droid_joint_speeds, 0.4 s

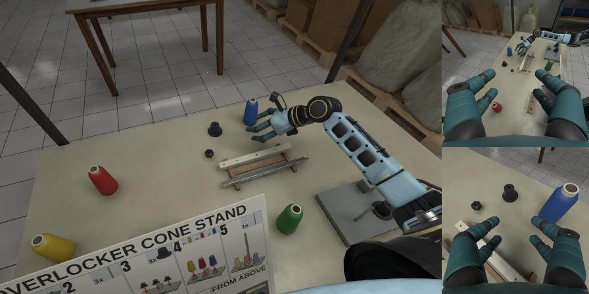R joints 6 47 -4 97 75 -59 55, 550 -310 89, 57 47 -67, 61 -79 -4, 49, tips 19 -33 131, 19 33 131, -19 33 131, -19 -33 131. L joints 42 54 3 121 -68 88 -108, 409 182 438, 29 -82 -49, -95 -31 -3, 62, tips 19 39 131, 19 -39 131, -19 -39 131, -19 39 131. Torso joints 727. Base. Camera 124 -27 602, 59 -22 -78, -35 -94 0

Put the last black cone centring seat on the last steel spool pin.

[0.73, -0.44, -0.46, -0.74, -0.06, -0.11, -0.43, 0.55, 0.000, 0.000, 0.000, 0.000, 0.000, 0.000, 0.000, 0.000, 0.000, 0.000, 0.000, 0.000, 0.00, 0.00, 0.00, 0.00, 0.00, 0.00, 0.00, 0.44, 0.000, 0.000, 0.000, 0.000, 0.000, 0.000, 0.000, 0.000, 0.000, 0.000, 0.000, 0.000, 0.000, 0.000, 0.000, 0.000]
